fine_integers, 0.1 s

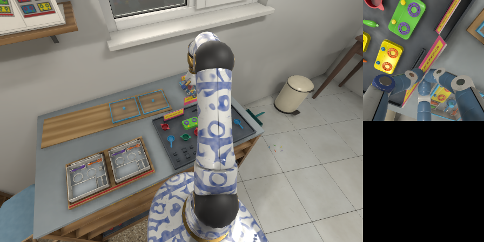R 568 -230 155, 1 -1 -100, 100 -2 1, 1, tips 0 -9 147, 7 5 146, -6 5 146. Base. Camera 7 118 781, 55 -27 -79, -44 -90 0
56793,-23001,15454,22313,21975,44,64,0,-863,14669,665,513,14609,-607,511,14636,0,0,0

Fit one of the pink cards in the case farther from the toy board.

56295,-16594,15498,22322,21993,-47,0,0,-148,14331,56,7,14230,88,-29,14215,-2,-5,-2
